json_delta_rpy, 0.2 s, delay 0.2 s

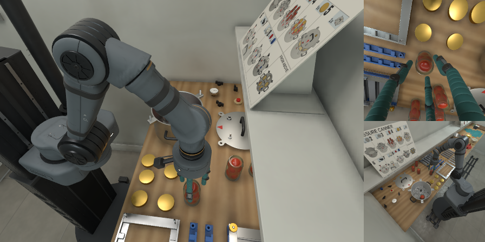R 502 38 100, 0 0 -100, -94 35 0, 68. Base. Camera 597 -248 712, -27 65 -72, 94 34 -4

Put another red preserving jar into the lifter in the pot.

{"arm": {"position": {"x": 0.1, "y": 0.0, "z": -1.6}, "grip": 0.31}}
